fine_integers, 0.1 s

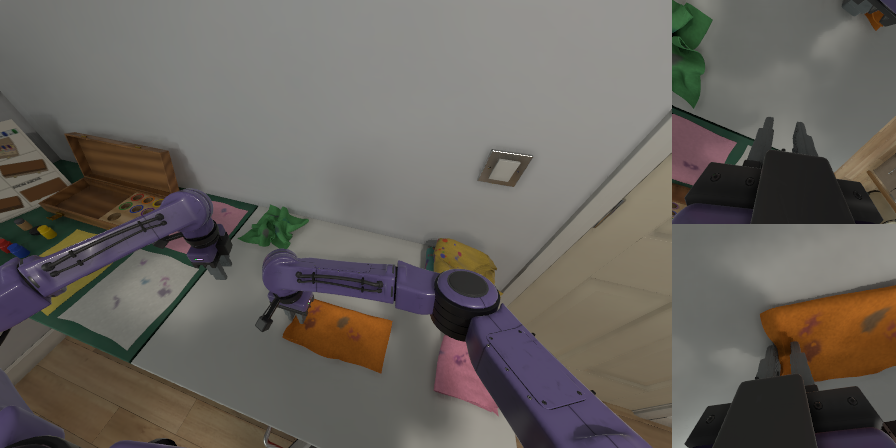R 405 138 813, 0 -4 -100, -21 -98 4, 20. L 465 335 913, 0 0 -100, -100 -9 0, 30. Base. Head 6 46. Camera 129 8 1455, 69 7 -72, 10 -100 0
40536,13826,81342,30834,-3337,21,2036,46497,33547,91272,-23167,21191,-70,2987,0,0,0,997,7988

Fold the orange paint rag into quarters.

40483,13478,80928,30914,-3348,-11,1247,46572,33585,91237,-23174,21195,-64,2987,1,0,1,1007,7994
